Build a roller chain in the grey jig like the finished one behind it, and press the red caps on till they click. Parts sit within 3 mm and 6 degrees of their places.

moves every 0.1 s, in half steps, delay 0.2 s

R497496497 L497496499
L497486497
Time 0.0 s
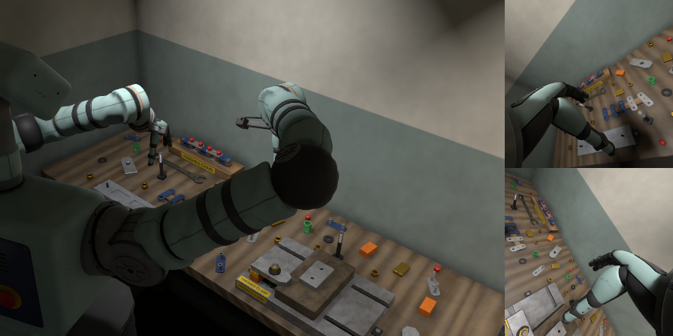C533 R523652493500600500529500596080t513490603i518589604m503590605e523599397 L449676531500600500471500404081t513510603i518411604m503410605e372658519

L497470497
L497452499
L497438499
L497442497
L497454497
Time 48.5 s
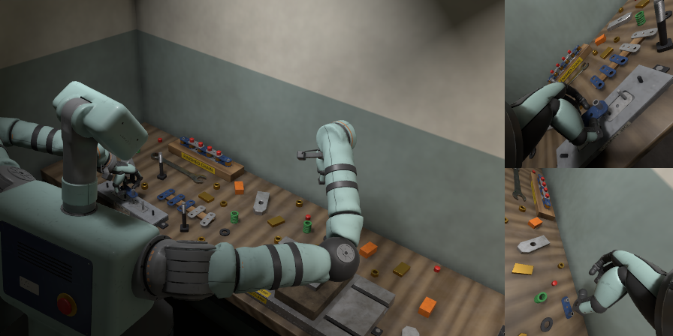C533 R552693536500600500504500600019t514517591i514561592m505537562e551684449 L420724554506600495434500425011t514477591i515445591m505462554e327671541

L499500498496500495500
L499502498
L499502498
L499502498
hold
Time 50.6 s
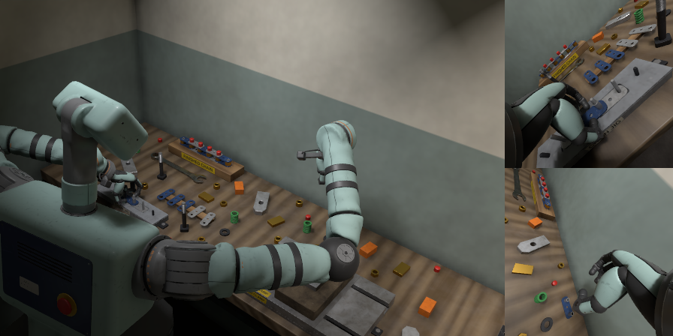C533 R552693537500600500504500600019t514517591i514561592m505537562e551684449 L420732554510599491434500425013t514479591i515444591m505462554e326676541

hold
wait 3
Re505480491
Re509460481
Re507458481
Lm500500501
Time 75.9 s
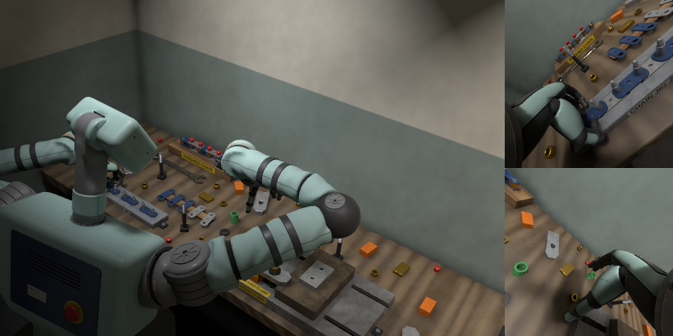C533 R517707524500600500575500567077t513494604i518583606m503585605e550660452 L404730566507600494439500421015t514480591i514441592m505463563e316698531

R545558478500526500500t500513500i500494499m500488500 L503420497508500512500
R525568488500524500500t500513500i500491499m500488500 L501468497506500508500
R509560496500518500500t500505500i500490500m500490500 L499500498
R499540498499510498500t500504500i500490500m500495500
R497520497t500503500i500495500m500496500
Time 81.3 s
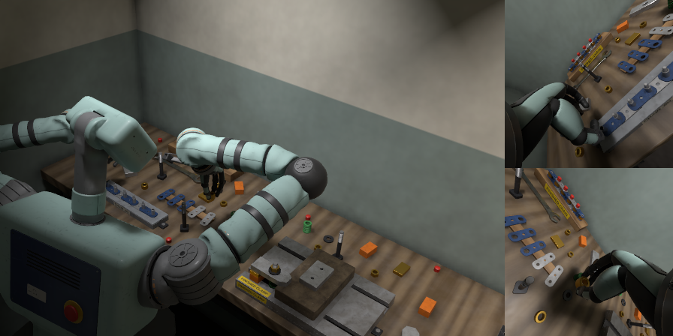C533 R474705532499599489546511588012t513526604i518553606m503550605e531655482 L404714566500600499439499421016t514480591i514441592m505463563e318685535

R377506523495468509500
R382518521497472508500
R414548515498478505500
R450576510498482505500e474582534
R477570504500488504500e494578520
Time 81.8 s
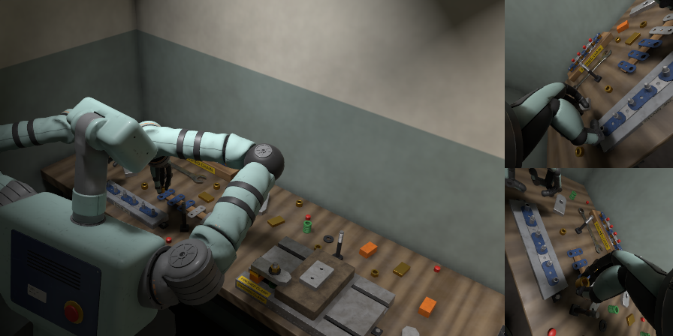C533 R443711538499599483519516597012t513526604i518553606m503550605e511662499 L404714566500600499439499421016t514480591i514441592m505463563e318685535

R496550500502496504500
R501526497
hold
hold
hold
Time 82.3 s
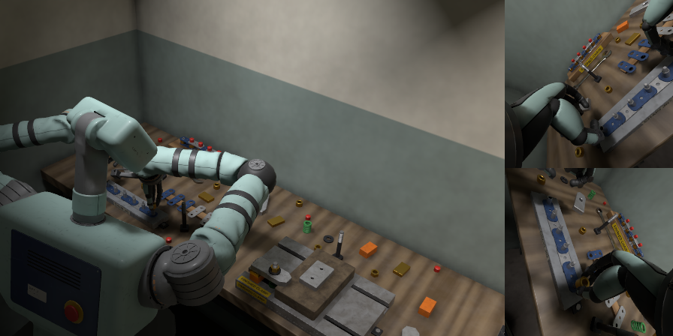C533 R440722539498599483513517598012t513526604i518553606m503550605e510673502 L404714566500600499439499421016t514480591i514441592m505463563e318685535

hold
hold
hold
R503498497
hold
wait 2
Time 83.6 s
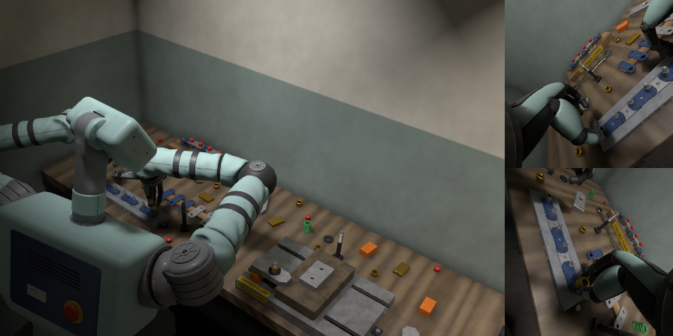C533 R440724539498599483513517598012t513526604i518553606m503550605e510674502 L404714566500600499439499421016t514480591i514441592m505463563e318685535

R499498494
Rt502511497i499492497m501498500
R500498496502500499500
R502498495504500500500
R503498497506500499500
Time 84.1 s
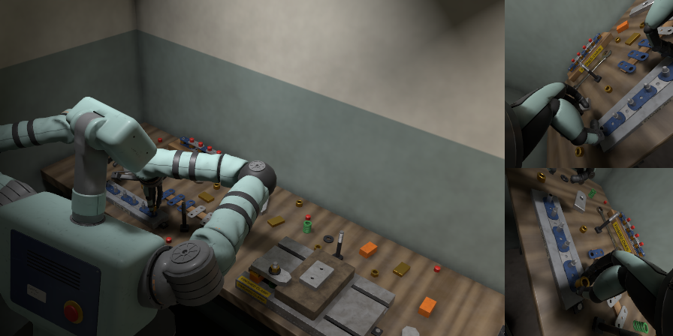C533 R440724539498599484513516598013t513526604i518553605m504550606e510674502 L404714566500600499439499421016t514480591i514441592m505463563e318685535

R501498497508500499500
hold
hold
hold
hold
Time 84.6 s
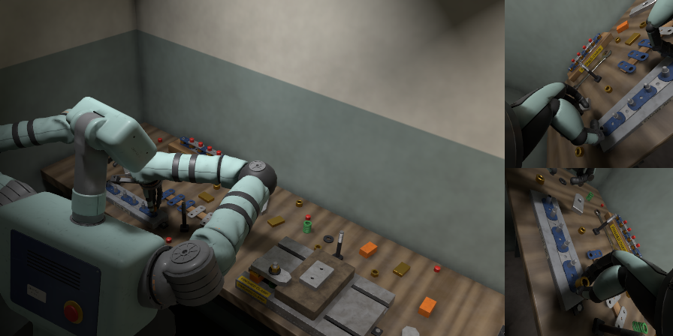C533 R440724539499599488513512598013t513527604i518553605m504550606e511674502 L404714566500600499439499421016t514480591i514441592m505463563e318685535

R500500496514500498500
R500502491525500497500
R500506491517500499500
R500508496
R501508497
R501506497t502508498i499494498m500498499
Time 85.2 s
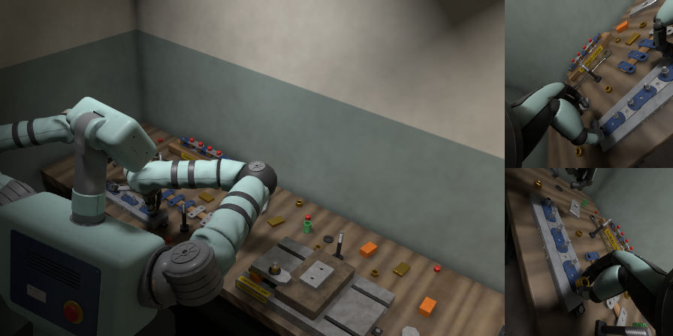C533 R440726538500600500514500599013t513527604i518553605m504550606e511675502 L404714566500600499439499421016t514480591i514441592m505463563e318685535

R501502497t501503499i500498499m500499499
Rt500499500i500501500m500501500
Rt499499500i500501500m500502500
Rt499498500i500502500m500503500
Rt500498500i500502500m500503500
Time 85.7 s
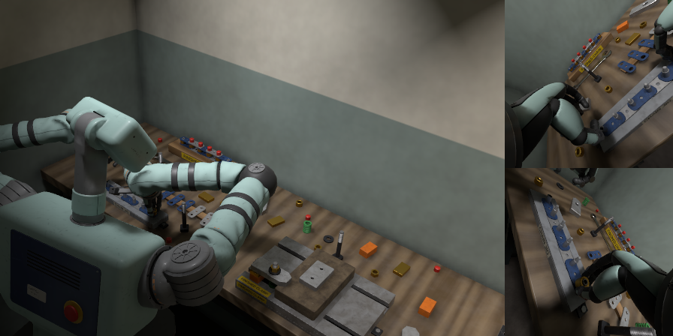C533 R440728538500600500514500599015t514525605i518555605m504551605e511676502 L404714566500600499439499421016t514480591i514441592m505463563e318685535

Rt500495500i500505500m500507500
Ri500503500
hold
hold
hold
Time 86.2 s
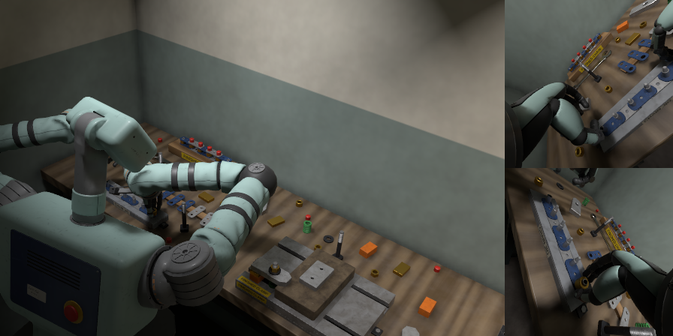C533 R440727538500600500514500599026t513520605i518559605m504559606e511675502 L404714566500600499439499421016t514480591i514441592m505463563e318685535

hold
R501470497 L503472503501498502500
R508442499502502499500t500498500i500502500m499502500 L507448515503494501500
R543438507500512500500t500497500i500503500m499503500 L519446546502486499500
R583450517500524500500 L531458578500482500500e563522561
R610470525500536500500 L541476600500478500500
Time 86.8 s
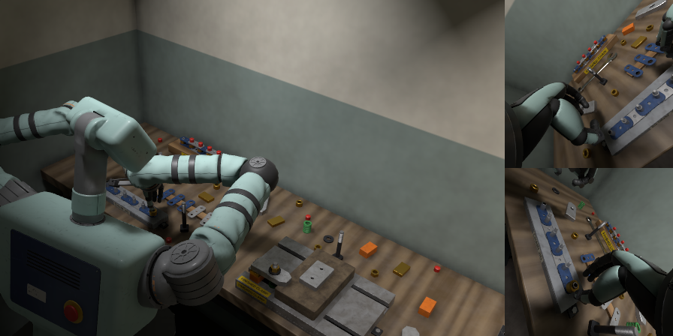C533 R442720539500600500515499599028t513519605i518560605m504560606e511671501 L405707570500600500442500419016t514480591i514441592m505463563e320682536

R621488529500544500500e558496463 L544492607502476499500
R622496528500548500500 L539498601503480501500
R622496526500552500500 L533500586503484501500
R622496526500556500500 L524502562504488498500
R622496526501558497500 L515506537
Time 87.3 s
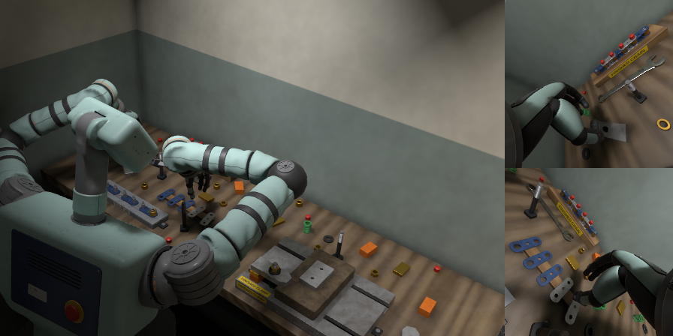C533 R477715547499600500556501583032t513517605i518562605m503562606e528665489 L417704599499600499460498409016t514480591i514441592m505463563e343688554

R622496526501560497500 L507504516503498501500
R622498528499560498500 L503500503
R625498529499558498500
R622498528501554497500
R622500528501550497500
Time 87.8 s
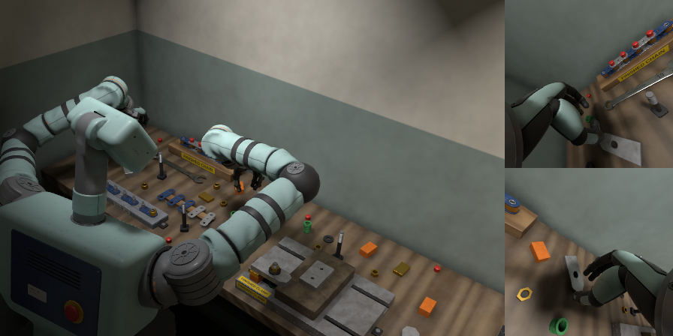C533 R508715554499600499589501545032t513517605i518562605m503562606e532662484 L419705605499600500462500407016t514480591i514441592m505463563e347690555

R620506527502546499500
R607526522502540499500
R585542518501530497500
R549546511501518497500
R516540501501508497500
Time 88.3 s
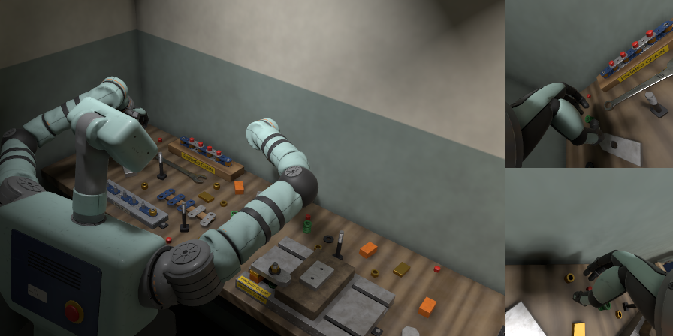C533 R540719561498600500600502503032t513517605i518562605m503562606e532666486 L419705605499600500462500407016t514480591i514441592m505463563e347690555

R502520499
hold
R498498496
hold
hold
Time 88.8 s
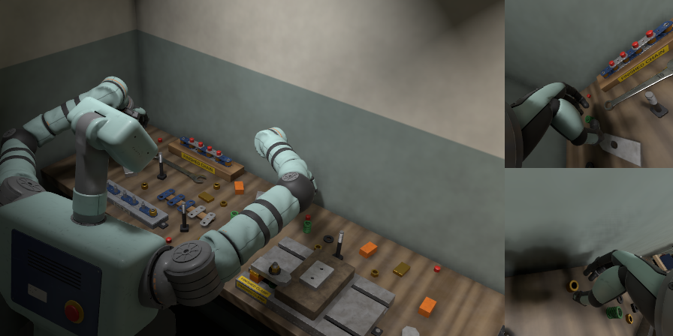C533 R544726562500600500600500497032t513517605i518562605m503562606e531672488 L419705605499600500462500407016t514480591i514441592m505463563e347690555

hold
hold
R497496497 L501494497
hold
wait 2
R504514498
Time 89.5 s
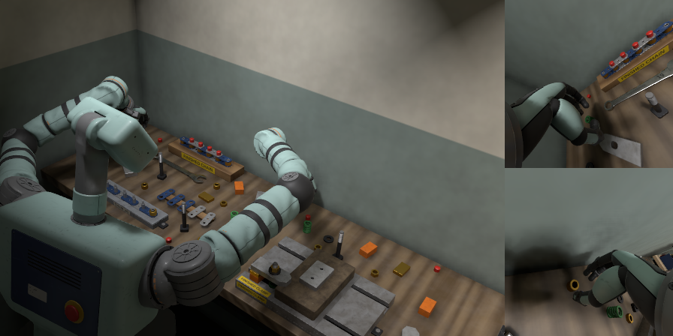C533 R543726562500600500600500497032t513517605i518562605m503562606e531672489 L419705605499600500462500407016t514480591i514441592m505463563e347690555

R505530502t500502500i500497500m500497500
R503532503t500505499m500498499
R502526499t500502500i500498500m500498500
R498512496
L500496496
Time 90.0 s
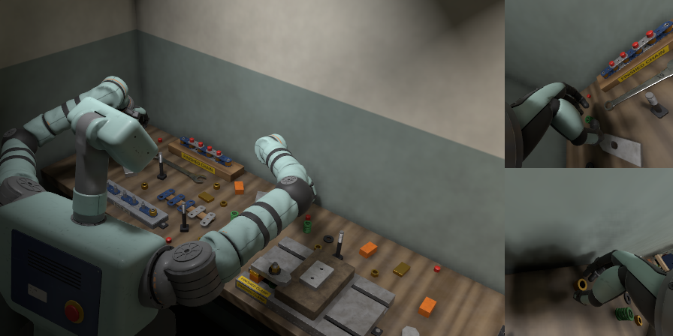C533 R544733563500600500600500497027t513520604i518559605m503560605e530676490 L419705605499600500462500407016t514480591i514441592m505463563e347690555

R500498496
Rt500502500i500497500m500497500
Rt500505500i500495500m500494500
Ri500495500
Rt500505500i500495500m500494500
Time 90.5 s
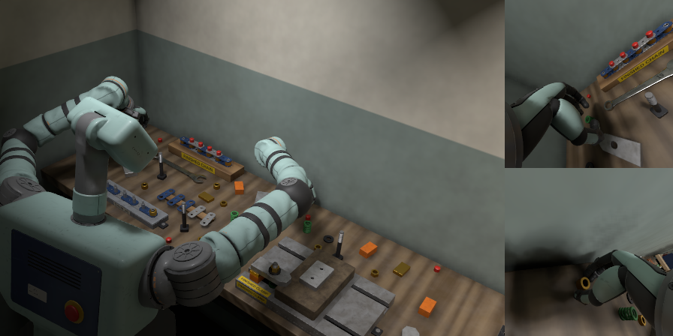C533 R544734563500600500600500497026t513520605i518558605m503558606e530677490 L419705605499600500462500407016t514480591i514441592m505463563e347690555

Rt500504500i500495500m500494500
Rt500505500i500494500m500494500
Rt500503499i500498499m500499499
Rt501507498i499496498m501500499
Rt501512496i499494497m501499498
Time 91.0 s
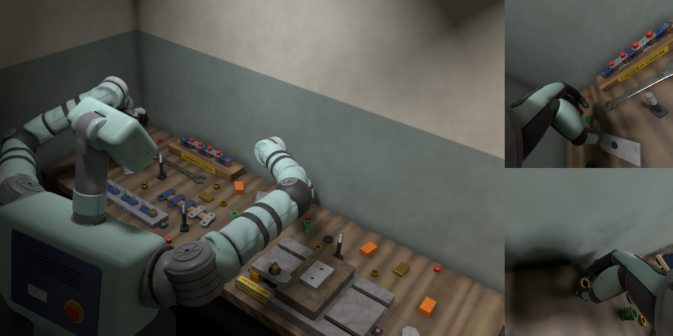C533 R544734563500600500600500497014t513524605i518553606m503550606e530677490 L419705605499600500462500407016t514480591i514441592m505463563e347690555

Rt501511497
Rt501511497i500492498m500496499
Rt501508498m500497499
Rt501507498i500494498
Rm500498499
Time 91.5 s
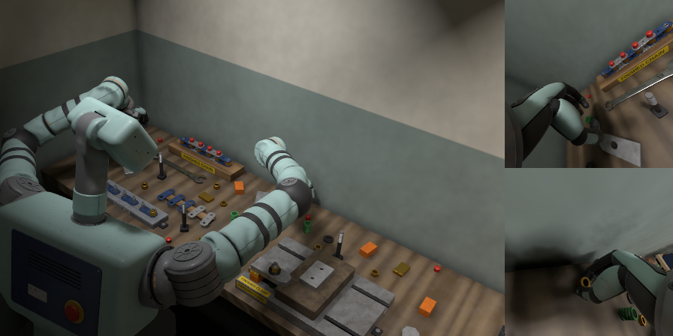C533 R544734563500600500600500497013t513526604i518553605m504551605e530677490 L419705605499600500462500407016t514480591i514441592m505463563e347690555

hold
R499492498i499494499
R498470496
R493444494500496500500
R470422492498488501500
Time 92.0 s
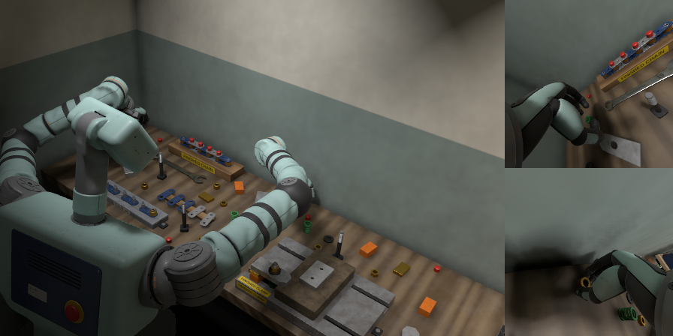C533 R544731563500600500600500497014t513525604i518553606m503551605e530675489 L419705605499600500462500407016t514480591i514441592m505463563e347690555

R444416488498482501500
R415438482496476502500
R392466479495470504500t501509498i499493498
R380486478495468504500t501510497i499492497
R377496477495466504500t501511497
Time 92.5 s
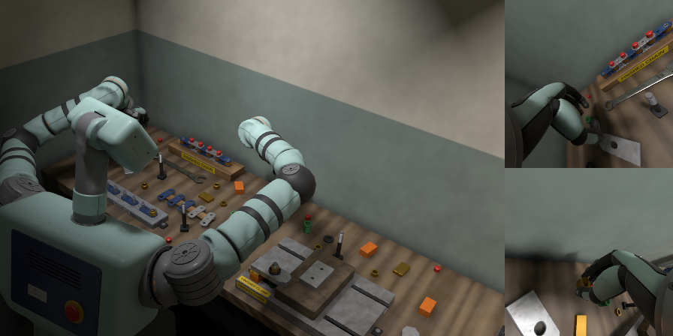C533 R526715560499600498599501516014t513525604i518553606m503551605e530664487 L419705605499600500462500407016t514480591i514441592m505463563e347690555

R377498477494464505500e478502519
R377498477494462507500e473504523
R380498478495460509500e472500521
R377498477495460509500e466504526
R377498477497460508500e460506529
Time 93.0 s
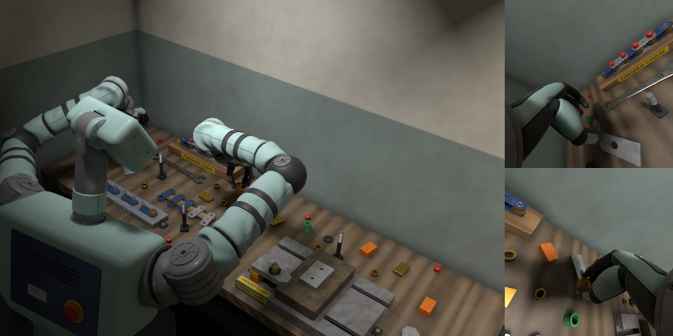C533 R492715555496600493587507549013t513526604i517553605m503551605e524661491 L419705605499600500462500407016t514480591i514441592m505463563e347690555

R377498477497460508500e455510531
R377498477497464508500e449510532
R377498477497466508500e444512532
R379498476497468508500e438518533
R382502477497470508500
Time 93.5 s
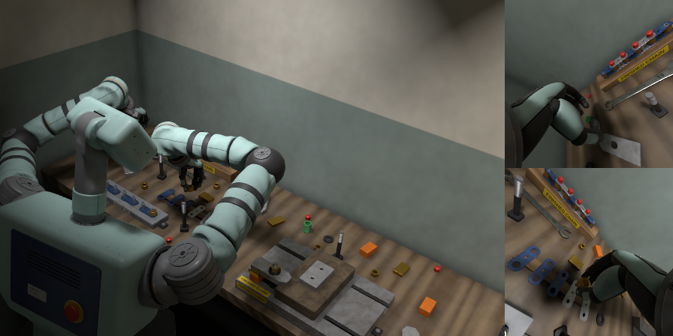C533 R458715549494599488563513576013t513526604i517553605m503551605e511662499 L419705605499600500462500407016t514480591i514441592m505463563e347689555

R394512480499476507500
R413524482500484504500
R449532488500490504500
R484532494
R500520496501498502500t502509498i500493498
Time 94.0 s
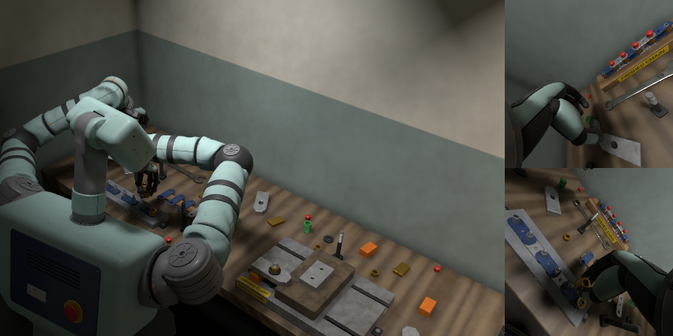C533 R432720545492599485547517587013t513526604i517553605m503551605e495666506 L419705605499600500462500407016t514480591i514441592m505463563e348690555

Rt501508498i500494498m500499500
hold
hold
R502500499
R503502501
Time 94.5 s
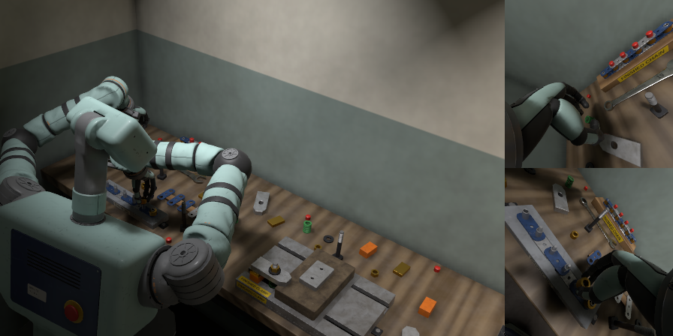C533 R432723545492598485546517587014t513525604i518553605m503551605e495668506 L419705605499600500462500407016t514480591i514441592m505463563e348690555

R503502501
hold
R500498496
R499498494i500493498
R499498494
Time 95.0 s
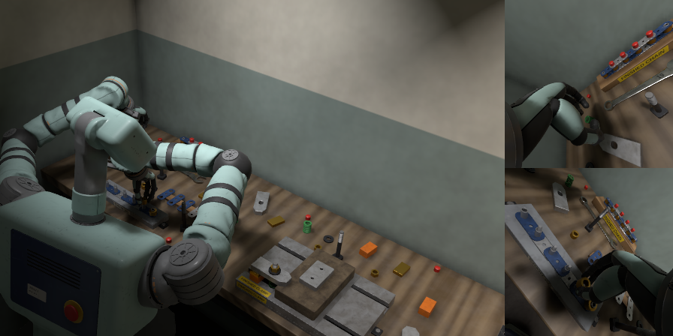C533 R432724545492598485546517587014t513525604i518553605m503551605e495669506 L419705605499600500462500407016t514480591i514441592m505463563e348690555

R499498494t502509497
R500498496502500499500
R500498496504500498500m500498499
R500498496505500498500
R501496497507500497500t501509498i499492498
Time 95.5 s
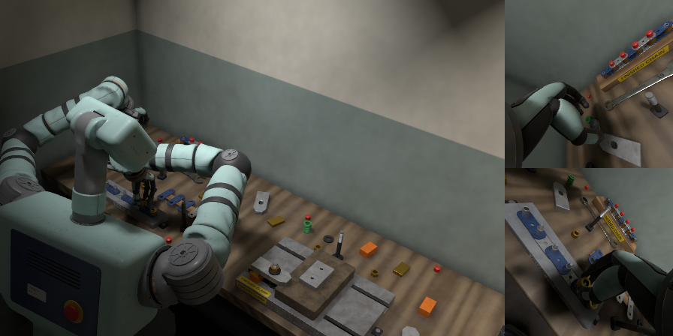C533 R432725545492599486546516587013t513526604i518553605m503551605e495669506 L419705605499600500462500407016t514480591i514441592m505463563e348690555

hold
R501498497502500499500
Rt501510497
hold
hold
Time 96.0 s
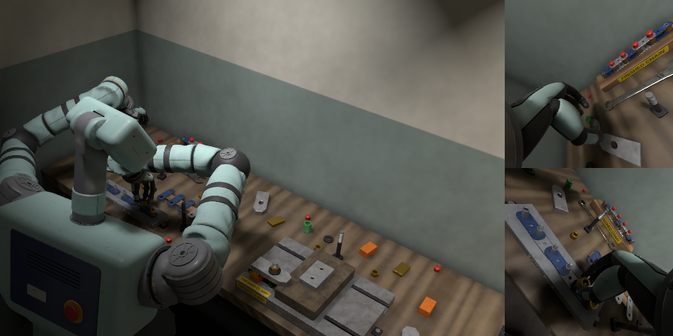C533 R432725545494599489546512588013t513526604i518553606m503551605e495668506 L419705605499600500462500407016t514480591i514441592m505463563e348690555

R501496497t501510497i499491497
hold
R503496497e503512501
hold
R501496497
hold
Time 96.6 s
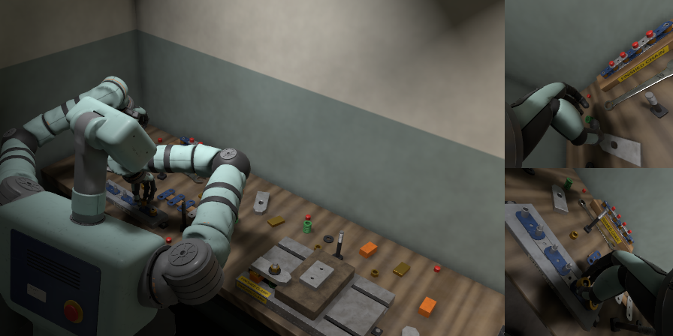C533 R432725545494599489546512588013t513526604i518553606m503551605e495669506 L419705605499600500462500407016t514480591i514441592m505463563e348689555

hold
R499500494513500494500
R499502492524500489500
R499506494516500491500
R500508496
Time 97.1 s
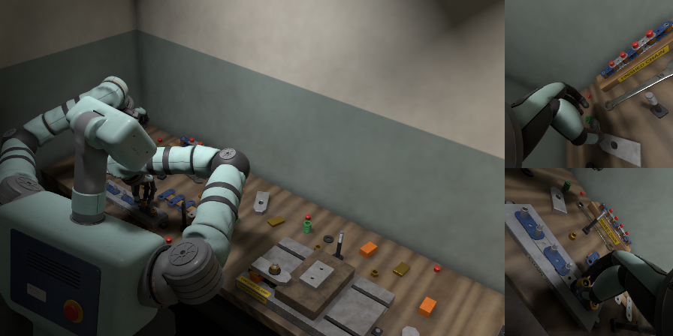C533 R432725545498600498546502589013t513526604i518553606m503551605e493668506 L419705605499600500462500407016t514480591i514441592m505463563e348689555

R501508497
R501506497t501508498i500493498
Rt500503499i500498499m500499500
Rt500499500i500501500m500501500
Rt500499500i500501500m500502500
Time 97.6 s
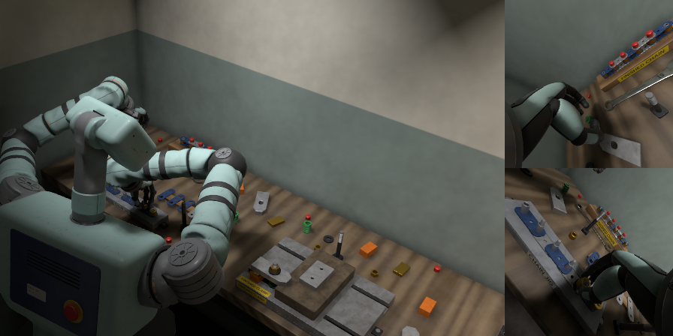C533 R432728545500600500546500589013t513526604i518553606m503551605e492669506 L419705605499600500462500407016t514480591i514441592m505463563e348689555

R501498497t500498500i500502500m500502500
R501498497t500498500i500502500m500503500
Rt500495500i500505500m500506500
Rt500496500i499504500
Rt500498500i499502500
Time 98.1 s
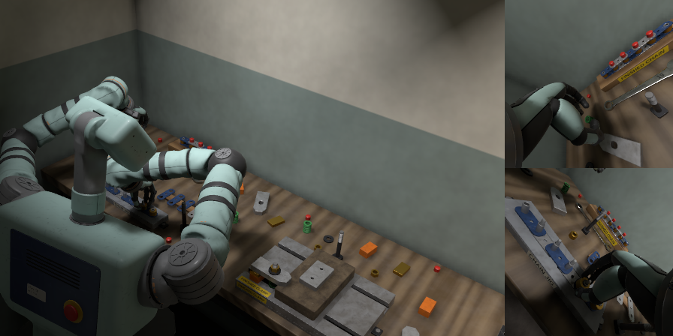C533 R432728545500600500546500589020t513522604i518556606m503555605e492669507 L419705605499600500462500407016t514480591i514441592m505463563e348689555

hold
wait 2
R501468497 L497466499
R500440504500496500500t500498500i500502500m500502500 L490438502
R493440538500476500500t500497500i500503500m500503500 L464438512e495480498
R486456576500454500500 L439452525502498499500
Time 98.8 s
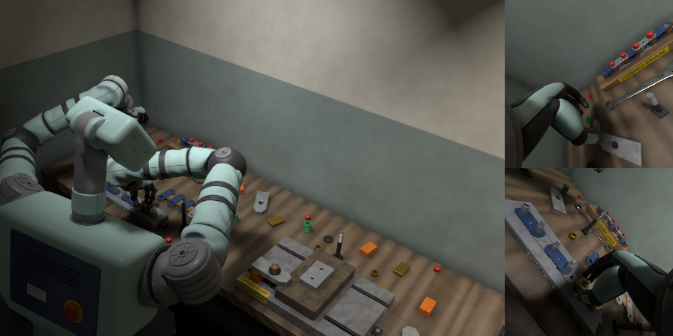C533 R432723545500600500546500589025t513520604i517559606m503558605e493665506 L419701605499600500462500407016t514480591i514441592m505463563e348686556

R486478594501442502500 L443478528
R489498597503436501500 L459500521500500500500
R492518589503440501500t500499500 L480502509
R491534577503448501500
R495540546504464500500
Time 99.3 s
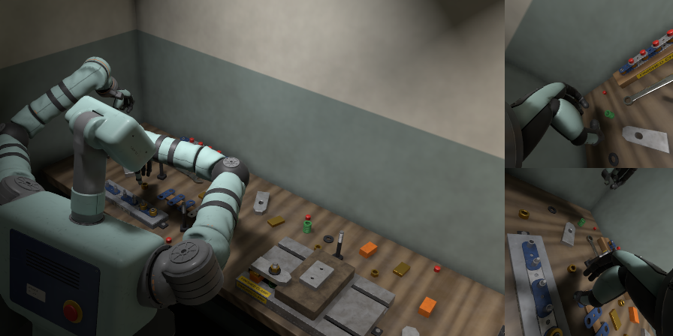C533 R429716565500600499506501600031t513518604i517561606m503561605e494677507 L407694611500600500463500407016t514480591i514441592m505463563e343684553

R499538516504482500500
R501524502 L500496496
R501506497501498502500
hold
hold
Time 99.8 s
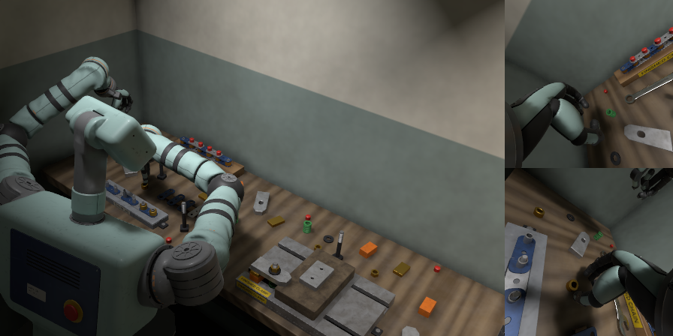C533 R428726576500600500478500597032t513517604i517562606m503561605e492688507 L406694612500600500463500407016t514480591i514441592m505463563e342684553

R497514499
R494530501t500502500i500498500m500498500
R496530500t500504500i500496500
R498524496t500502500i500498500
R500512496t500503500i500497500m500499500
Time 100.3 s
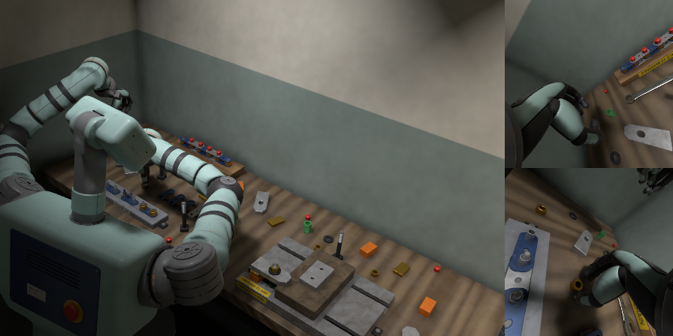C533 R427730577500600500477500597030t513518604i517561606m503561605e491691507 L406694612500600500463500407016t514480591i514441592m505463563e342684553

Rt500499500i500501500
hold
Rt500502500i500496500m500497500
Rt500504500i500494500m500495500
Ri500493500m500495500
Rt500504500i500493500m500495500
